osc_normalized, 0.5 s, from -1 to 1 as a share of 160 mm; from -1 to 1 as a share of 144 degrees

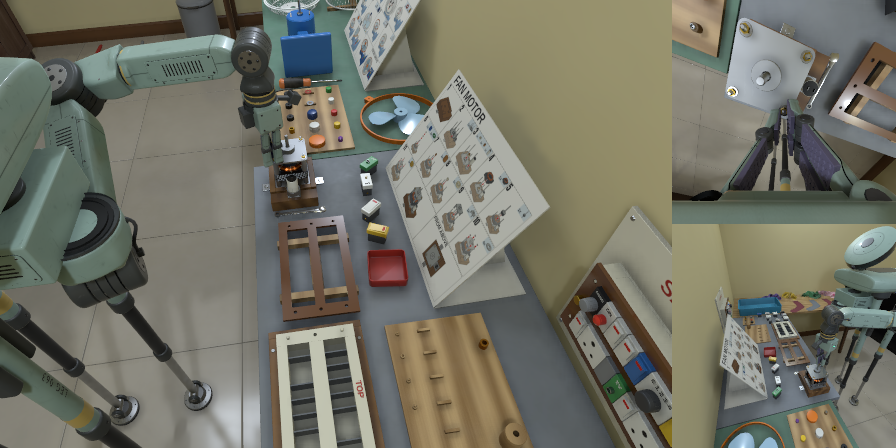R 506 309 131, 0 0 -100, 37 -93 0, 7. Base. Camera 571 -477 770, 6 66 -75, 99 -14 -4

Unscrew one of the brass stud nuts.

[0.030, -0.022, 0.001, 0.001, 0.000, 0.431, 0.92, 0.000, 0.000, 0.000]
